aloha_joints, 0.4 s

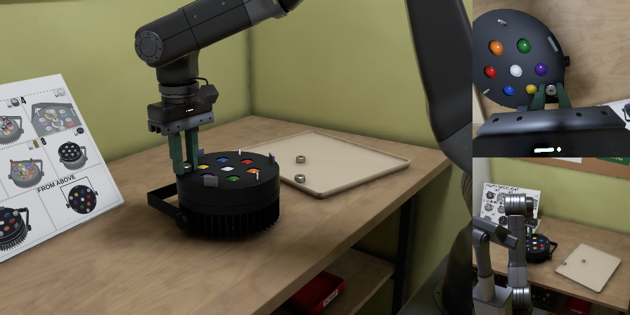R joints -26 33 77 0 69 -150, 553 165 119, 0 0 -100, 6 100 0, 22. Torso joints 401. Base. Camera -49 677 414, 64 -69 -34, -74 -67 -4
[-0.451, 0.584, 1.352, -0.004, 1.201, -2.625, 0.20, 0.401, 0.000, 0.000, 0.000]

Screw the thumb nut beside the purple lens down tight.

[-0.450, 0.586, 1.349, -0.004, 1.209, -1.788, 0.00, 0.401, 0.000, 0.000, 0.000]
